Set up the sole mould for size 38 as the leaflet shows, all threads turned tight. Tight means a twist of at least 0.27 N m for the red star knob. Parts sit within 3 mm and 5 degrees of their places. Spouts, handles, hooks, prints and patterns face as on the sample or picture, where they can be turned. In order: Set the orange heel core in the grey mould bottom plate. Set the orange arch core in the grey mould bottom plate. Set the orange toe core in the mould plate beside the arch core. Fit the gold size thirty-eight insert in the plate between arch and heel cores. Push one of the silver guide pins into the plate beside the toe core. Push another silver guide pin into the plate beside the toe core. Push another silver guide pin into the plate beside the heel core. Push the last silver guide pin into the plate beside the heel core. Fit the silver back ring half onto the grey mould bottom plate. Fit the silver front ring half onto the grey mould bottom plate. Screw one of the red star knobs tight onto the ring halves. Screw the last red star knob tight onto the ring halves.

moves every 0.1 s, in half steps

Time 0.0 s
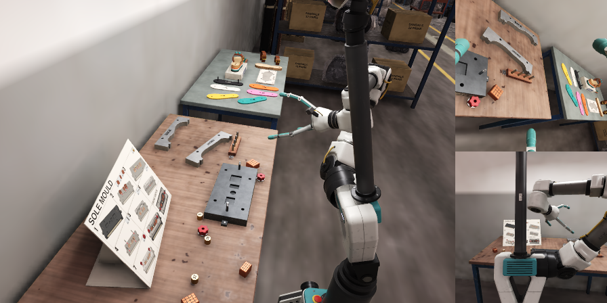C533 R558638518439541568557463573175t500404700i583548700m417548700e645601546

R503498496
R505494497e506500503
R507482496501500502500e521490497
R510466497e535474489
R510452497e539456487
R510438497e527444494
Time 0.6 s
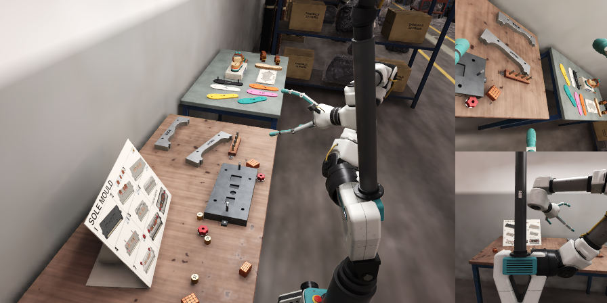C533 R559633518439541568558464573175t500404700i583548700m417548700e650597544

R505432497e510438501
R503434496e499438507
R501442497501500502500e498440508
R501446497e498442508
R501446497e498444508
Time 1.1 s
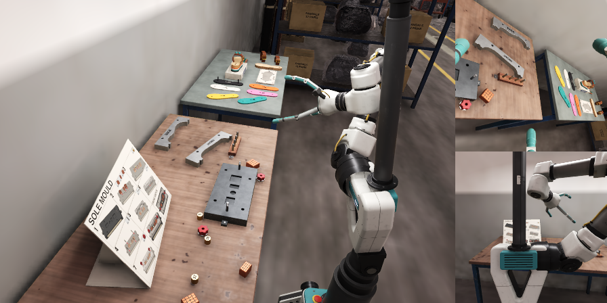C533 R560621518439541568558464573175t500404700i583548700m417548700e651583543

R501448497e498444508
R501448497e498444508
R501450497e498444508
R499450498500500500500e495444507
R498450497e495444507
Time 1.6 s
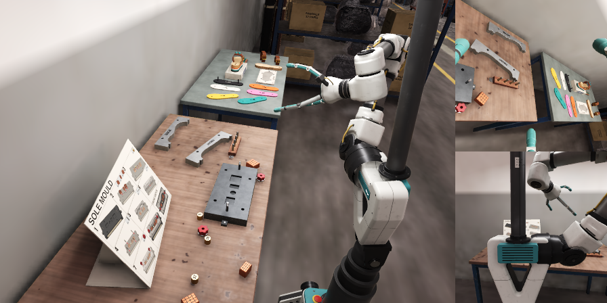C533 R560609518439540568558464573175t500404700i583548700m417548700e651571543

R498450497e495446507
R498450497e495448507
R499452498499500498500e495448507
R497458499e493446508
R496470497e492452507
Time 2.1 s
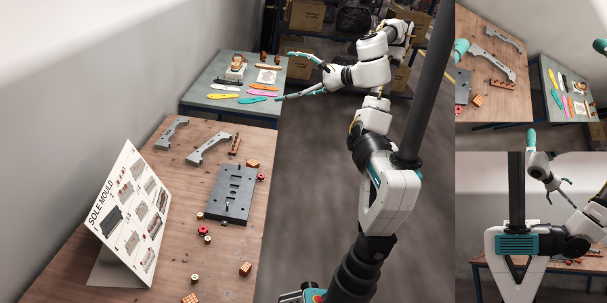C533 R559600518439541568558464573175t500404700i583548700m417548700e649558543

hold
hold
hold
hold
hold
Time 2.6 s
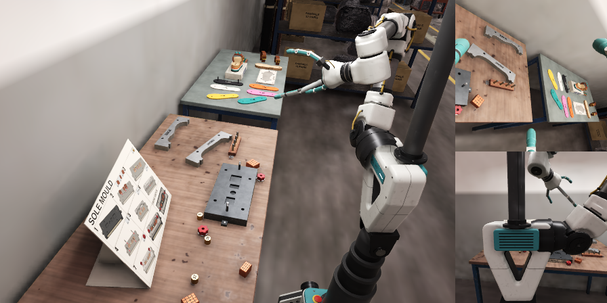C533 R558598518440542568558464573175t500404700i583548700m417548700e648554543

hold
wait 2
R503496501498500501500
R501494506495502503500
R501494511490504506500
R501494518487506510500
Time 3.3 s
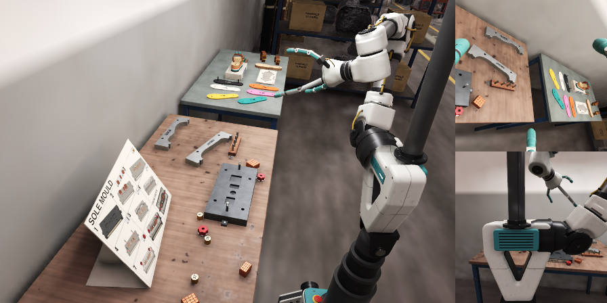C533 R558598519440543567559467574175t500404700i583548700m417548700e649555545

R501492522482506513500
R501492530477508515500e521534546
R498492538471510518500e526540550
R498494542466512521500e527546556
R497494548463512523500e524554562
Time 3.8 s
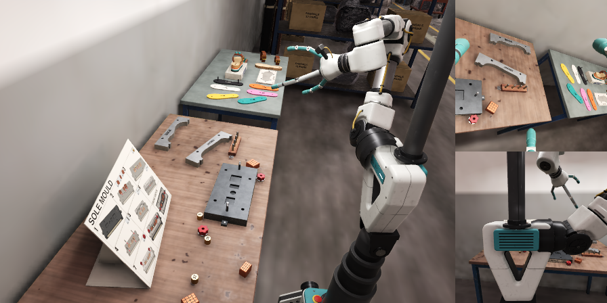C533 R557597526439547563566487574175t500404700i583548700m417548700e653561553

R494498551458514523500e520562569
R492502555455514525500e520572572
R490506556450516526500e517580575
R487510558447516528500e512590578
R484514557442518528500e506598579
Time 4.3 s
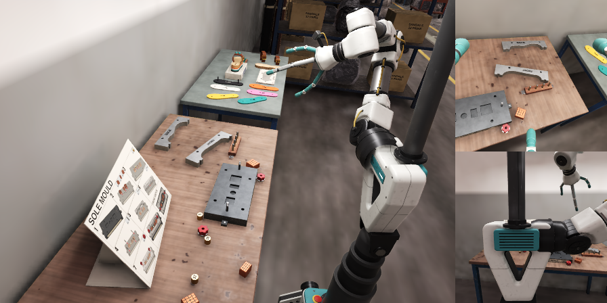C533 R555599538435556552573524564175t500404700i583548700m417548700e657576567

R478522556440518527500e499606581
R472528552437516526500e491614578
R464534546434516526500e481622577
R457540538433514524500e469628572
R448544527432514522500e453632568
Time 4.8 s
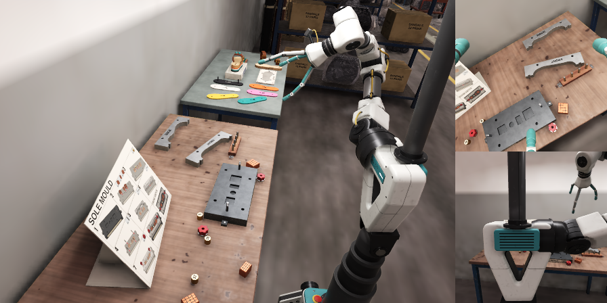C533 R549605547430562534571559538175t500404700i583548700m417548700e654598583

R441548513430512519500e440634561
R433550499429510517500e428636552
R424550483427508513500e414636543
R416550465428504511500e398632534
R409546443430502507500e382628523
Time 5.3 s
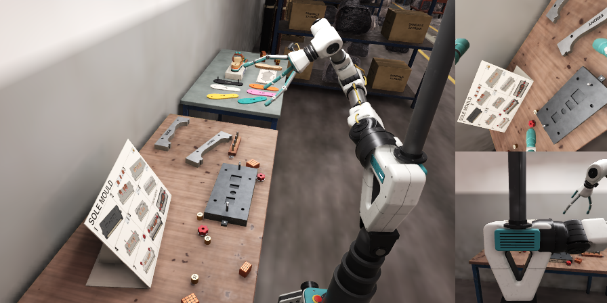C533 R533617546423563502563577491175t500404700i583548700m417548700e641623593

R402544424435498502500e366620511
R394538406438496500500
R387538389445492496500
R383540373453488494500e363576472
R382546360462486494500e367556460
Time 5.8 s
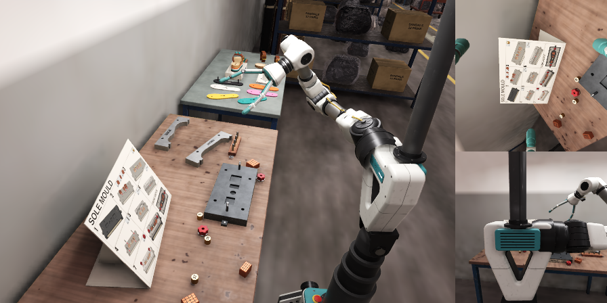C533 R511627526424559472565566461175t500404700i583548700m417548700e609646591

R383552348471484493500e368546448
R386558334481482495500e366538437
R391562322491480496500e368530427
R403564311499478498500e372518418
R419564302504478500500e377508411
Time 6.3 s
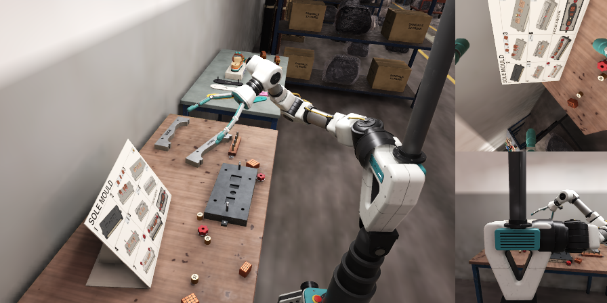C533 R487640490432558455573557462175t500404700i583548700m417548700e579653577

R434566296510478501500e385498406
R449566295514478504500e391490400
R463566296517476506500e401482397
R478566301518476508500e412476396
R490564311522476511500e422470394
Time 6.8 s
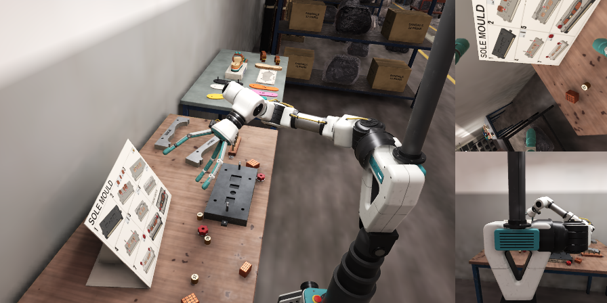C533 R476655447439561450577561481175t500404700i583548700m417548700e555650554

R500564321523478512500e431468394
R508564335524480514500e440466394
R513562348525480516500e449464398
R517560362525480516500e458462404
R520556376524480519500e465464409
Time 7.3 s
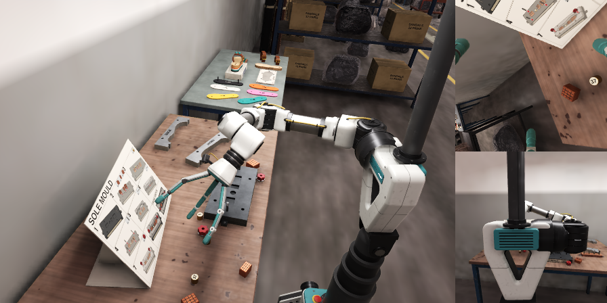C533 R477669412441564451572569504175t500404700i583548700m417548700e541642531

R519554391523482517500e473466414
R520550404521484518500e479468422
R519544419520486516500e484470426
R518540430519486517500e488474433
R515536441518488515500e491476443
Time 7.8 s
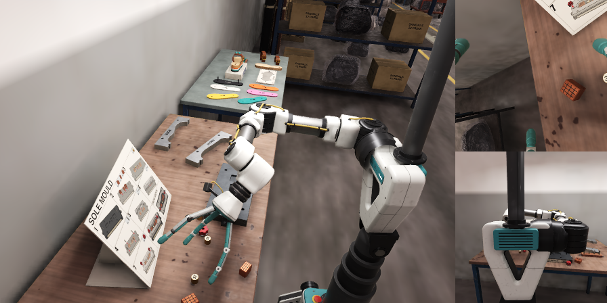C533 R480680393438564455561575524175t500404700i583548700m417548700e537635514

R513530449514490513500e494480453
R511524459510492510500e496484461
R507518468509492509500e498490467
R508514477508494507500e499490478
R506508485
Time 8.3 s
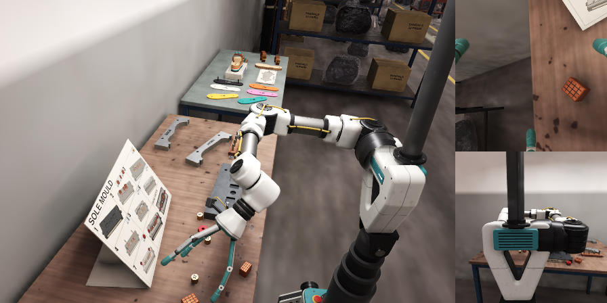C533 R482685385436563456554577533175t500404700i583548700m417548700e536631505

hold
R503500496501500502500
hold
hold
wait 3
R504496495
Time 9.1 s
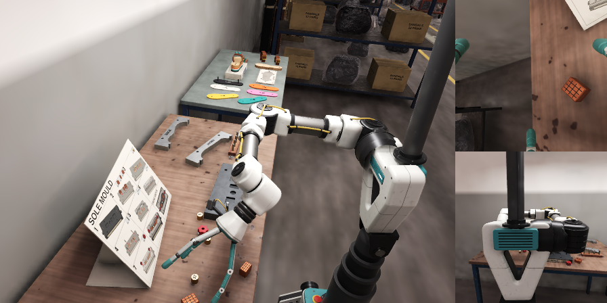C533 R482686384436563456552578535175t500404700i583548700m417548700e536630504

hold
hold
hold
hold
R503522498t500504500i496498500m504498500
R504548500t500510500i491495500m509495500
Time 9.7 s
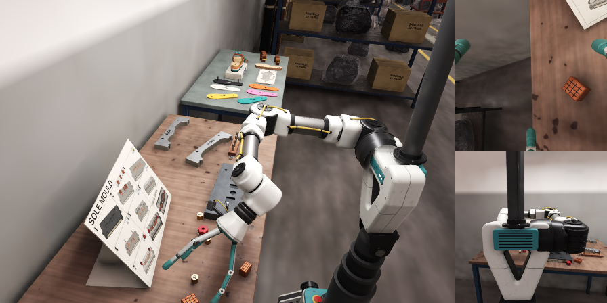C533 R482687384436563456552578535173t500407700i580546700m420546700e536631504

R504576500t500512500i490494500m510494500
R503586501t500511500i491495500m509495500
R504584500t500511500i491495500m509495500e499546498
R503574498t500511500i491495500m509495500e500540496
R503550498t500511500i491495500m509495500
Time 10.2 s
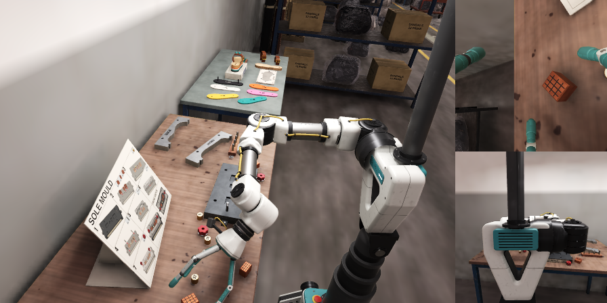C533 R483704384436563456552578535134t500427700i564537700m436537700e535640503

Rt500511500i491494500m509494500
Rt500511500i490494500m510494500
Rt500511500i490494500m510494500
Rt500511500i490495500m510495500
Rt500511500i490495500m510495500
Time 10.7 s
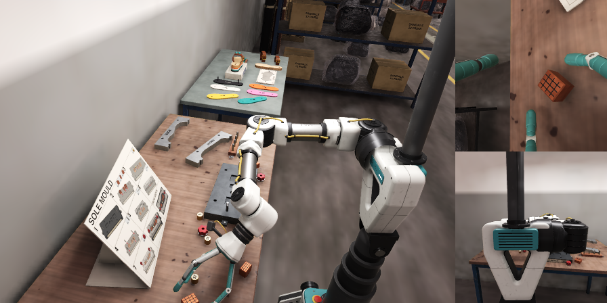C533 R483706384436563456552578535098t500446700i548528700m452528700e535642503

Rt500511500i490494500m510494500
Rt500512500i490494500m510494500
Rt500512500i490494500m510494500
R502500499t500512500i489494500m511494500
R502506499t500505500i490494500m510494500
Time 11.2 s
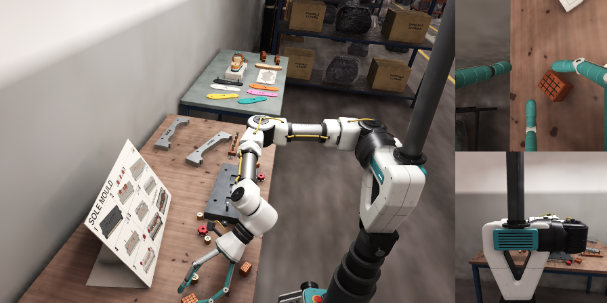C533 R483706384436563456552578535059t500465700i532518700m468518700e535642503

R502516499t500505500i495497500m505497500
R502532499t500504499i497498499m503498499
R502544499t500512498i488493497m512493497
R503544498t500501500i499500500m501500500
R503538496t500497501
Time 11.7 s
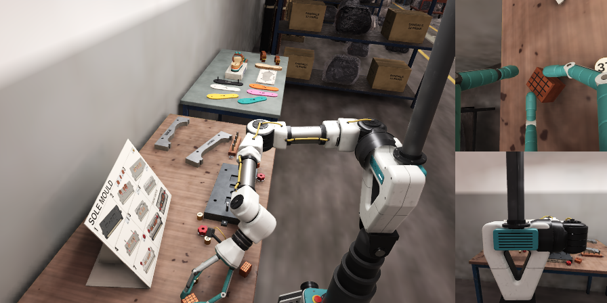C533 R483714384436563456552578535042t500472699i523514699m476513699e536646503

R503522496
R501512497502500499500m498501500
Ri501500500
hold
hold
Ri490494500m510494500
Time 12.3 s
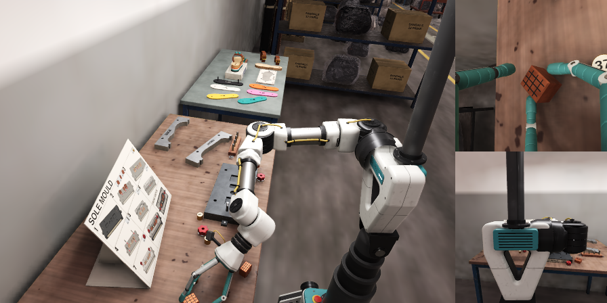C533 R483716384436564457553577536050t500469700i527516700m473516699e536648502

hold
hold
Ri493497499m509495499
Ri489496498m513494498
Ri486495497m517493497
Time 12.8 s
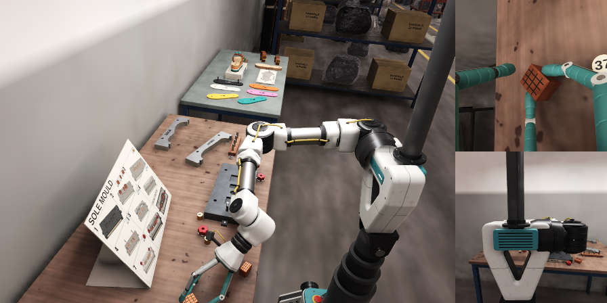C533 R483716384436564457553577536040t500469700i522511701m479511701e536648502

Ri482495496m520493495
Ri478495494m522493493
Ri475495493m522496493
hold
hold
